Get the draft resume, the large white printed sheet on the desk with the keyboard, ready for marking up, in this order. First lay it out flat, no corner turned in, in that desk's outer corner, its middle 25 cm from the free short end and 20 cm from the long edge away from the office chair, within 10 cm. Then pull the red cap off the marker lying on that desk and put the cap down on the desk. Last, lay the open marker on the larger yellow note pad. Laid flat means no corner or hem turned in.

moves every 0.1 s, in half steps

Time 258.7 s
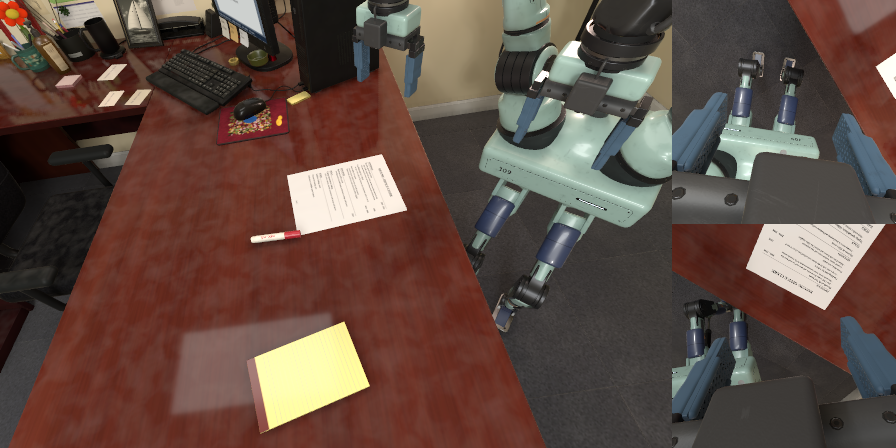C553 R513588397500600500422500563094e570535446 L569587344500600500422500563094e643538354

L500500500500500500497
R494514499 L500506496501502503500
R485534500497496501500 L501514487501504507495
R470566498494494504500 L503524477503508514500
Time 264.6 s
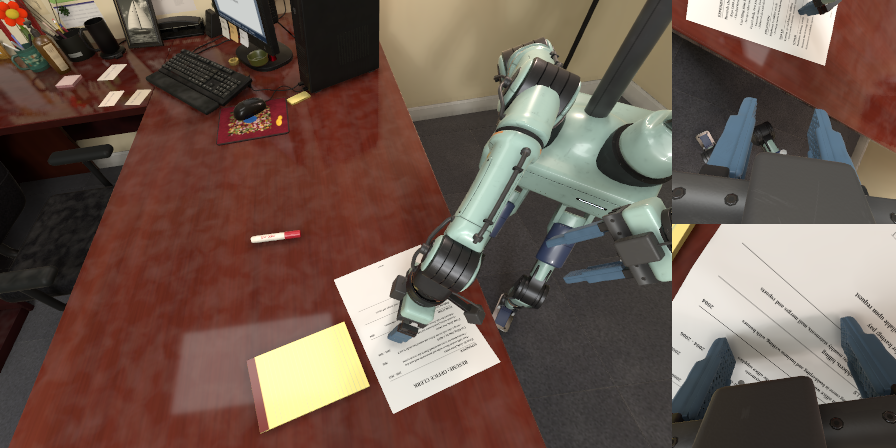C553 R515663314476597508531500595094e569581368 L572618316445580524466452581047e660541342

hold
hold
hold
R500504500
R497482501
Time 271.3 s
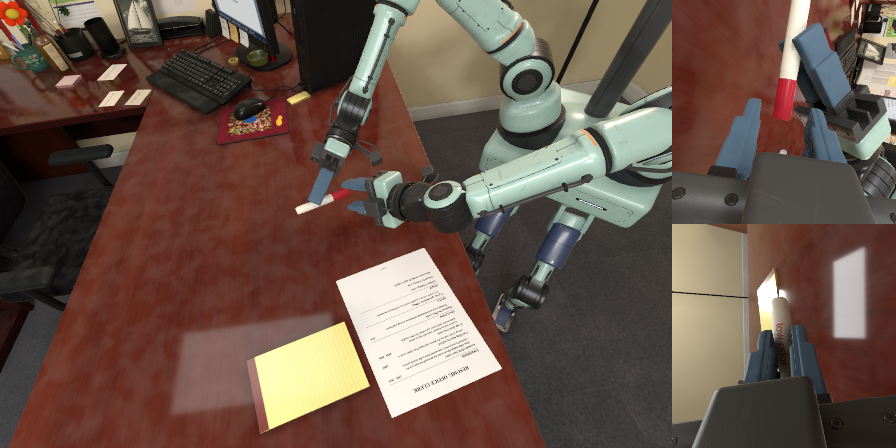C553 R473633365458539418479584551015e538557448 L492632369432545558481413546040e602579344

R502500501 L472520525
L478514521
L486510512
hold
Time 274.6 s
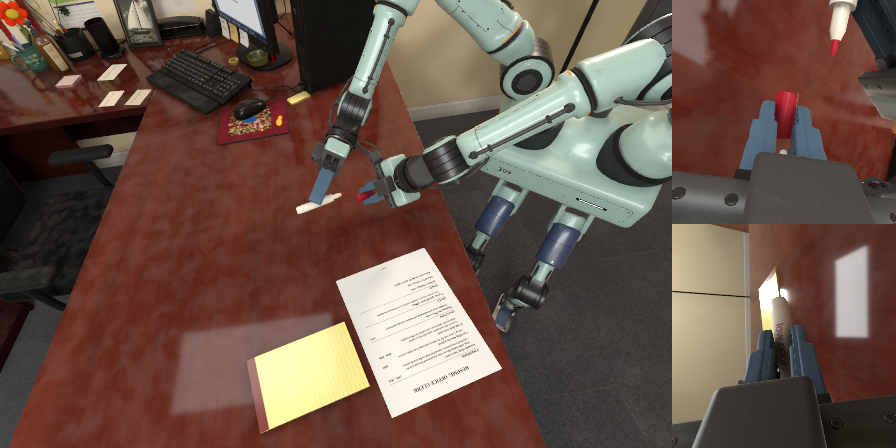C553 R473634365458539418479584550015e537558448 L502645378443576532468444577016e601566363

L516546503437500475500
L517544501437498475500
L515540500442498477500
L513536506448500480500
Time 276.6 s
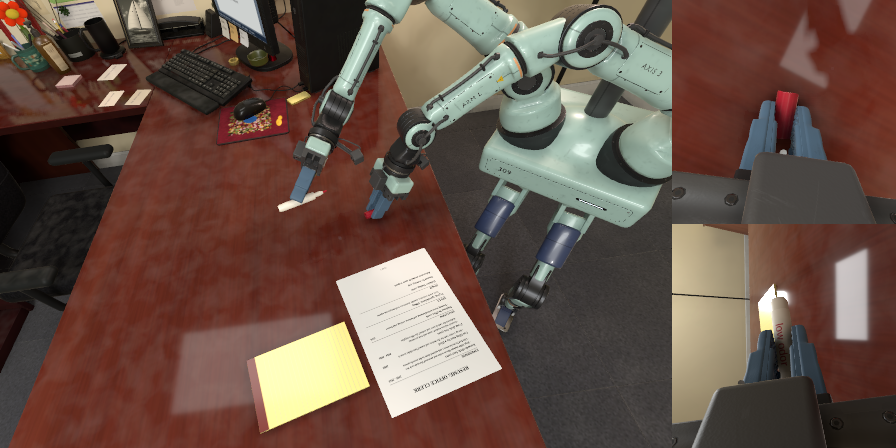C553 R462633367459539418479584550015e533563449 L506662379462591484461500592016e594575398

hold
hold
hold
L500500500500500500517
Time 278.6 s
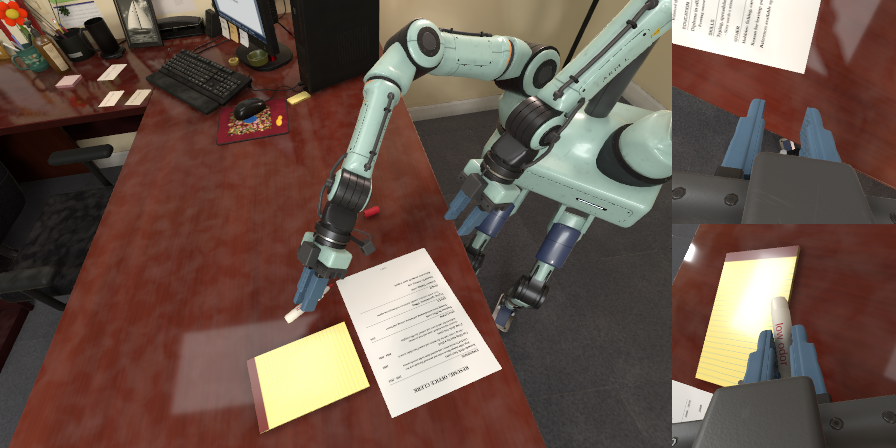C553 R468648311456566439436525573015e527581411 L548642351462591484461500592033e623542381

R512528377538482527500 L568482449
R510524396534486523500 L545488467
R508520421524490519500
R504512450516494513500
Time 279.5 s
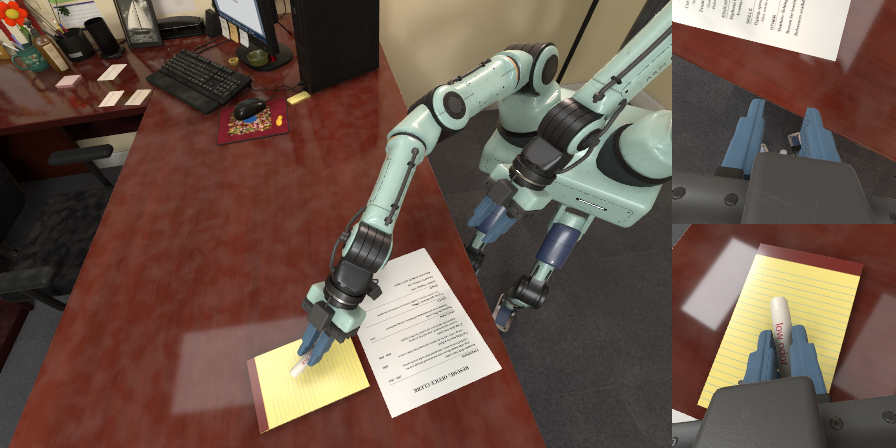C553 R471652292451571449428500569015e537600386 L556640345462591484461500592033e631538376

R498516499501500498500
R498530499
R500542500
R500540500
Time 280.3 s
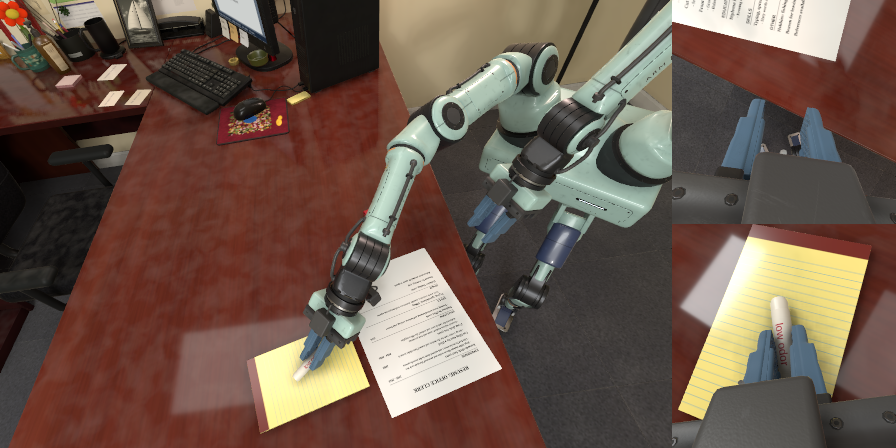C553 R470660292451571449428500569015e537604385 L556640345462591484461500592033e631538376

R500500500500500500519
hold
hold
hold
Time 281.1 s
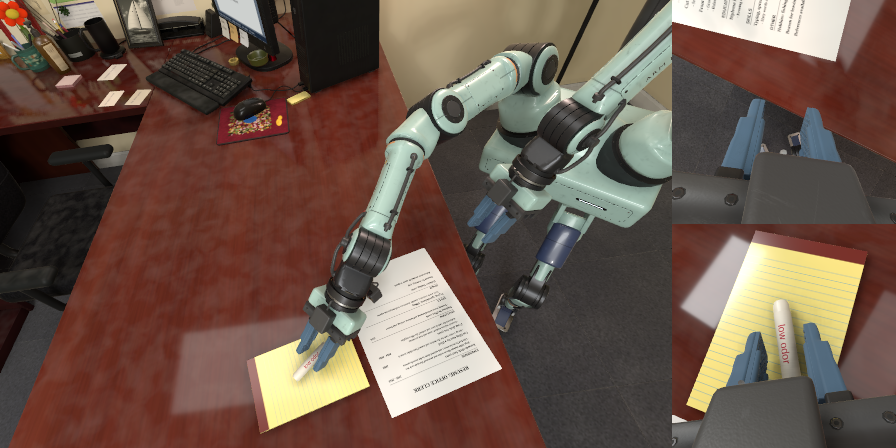C553 R471655293451571449428500569034e536601386 L556640345463591484461500592033e631538376

R494422543
R478418571e467420575
R464420593
R455426605
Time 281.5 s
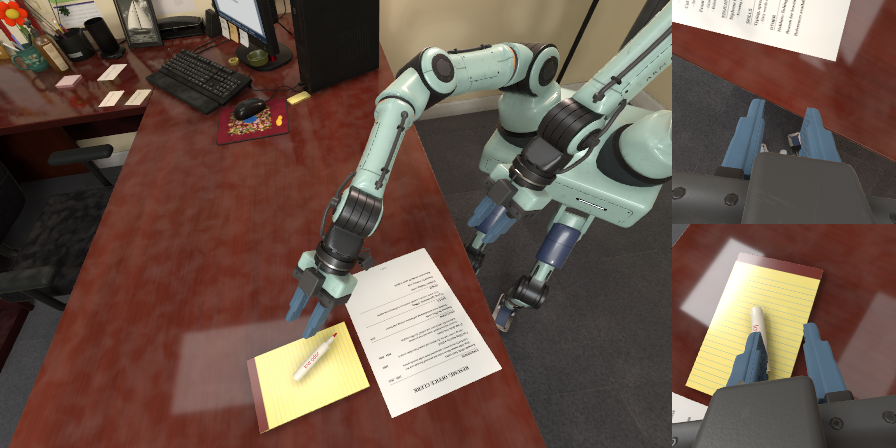C553 R467642305451571449428500569034e531588397 L556640345462591484461500592033e631538376

R455432600
R463446580
R473462558
R486480533
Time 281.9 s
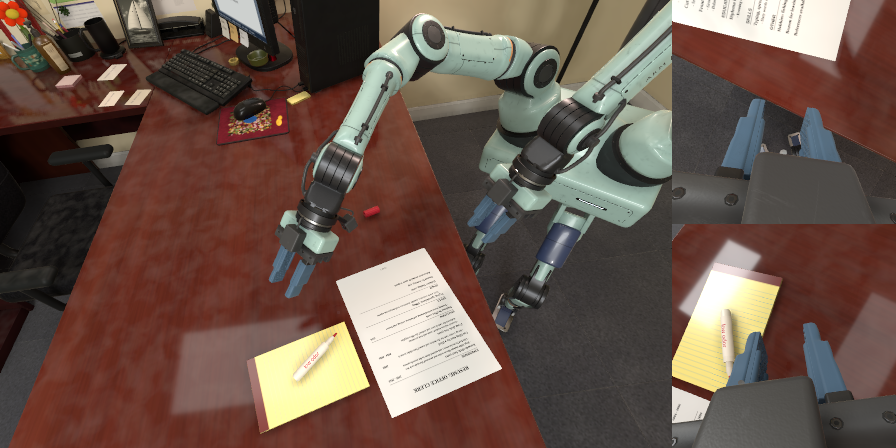C553 R461633318451571449428500569034e529579410 L556640345462591484461500592033e631538376

hold
hold
hold
hold
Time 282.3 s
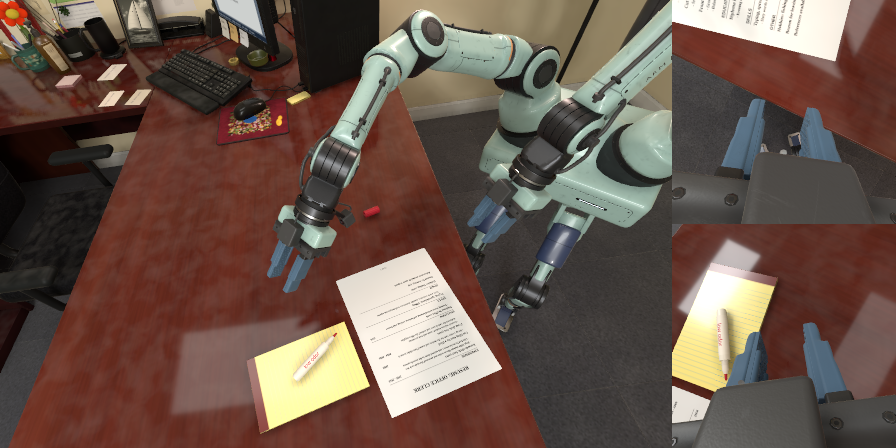C553 R460632319451571449428500569034e528578411 L556640345462591484461500592033e631538376

hold
R500500500
hold
hold
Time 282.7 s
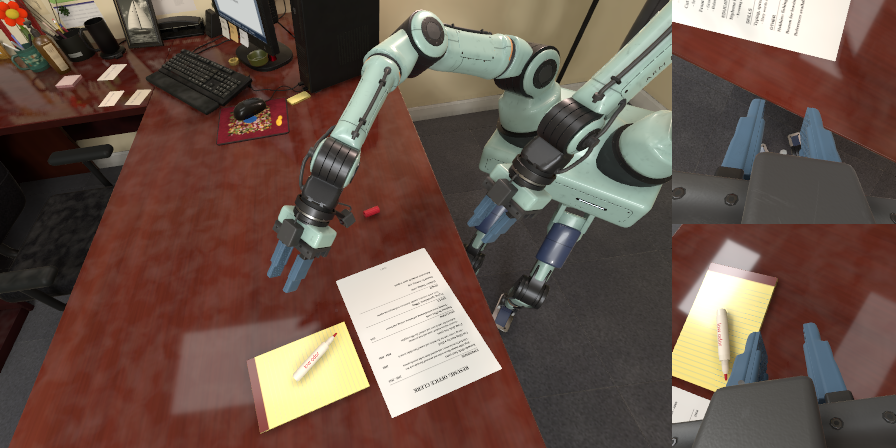C553 R460632319452571449428500569034e528578411 L556640345462591484461500592033e631538376

done
